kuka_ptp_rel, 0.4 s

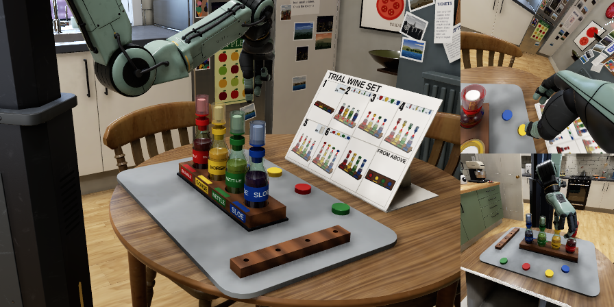R joints 40 15 100 25 -86 -39, 557 -275 250, 0 1 -100, 100 5 0, 56, tips 20 19 148, 31 94 150, 8 94 150, -13 48 80. Torso joints 793. Base. Camera -754 -533 576, 91 22 -35, 23 -97 0

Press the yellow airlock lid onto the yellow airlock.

PTP_REL {A1 3.59, A2 6.86, A3 -21.96, A4 5.06, A5 9.27, A6 -14.98}
GRIP(56.5)
